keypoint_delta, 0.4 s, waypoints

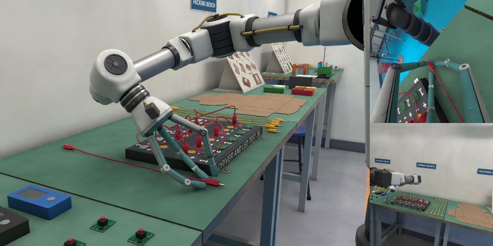R 46 285 662, 67 72 -18, -69 70 18, 26, tips 0 -19 199, 16 9 199, -17 9 199. Base. Camera 1102, 0 25 97, 100 -1 0

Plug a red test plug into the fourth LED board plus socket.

R506501503492509498508493495t500506498i493496498m509496498 B500500500
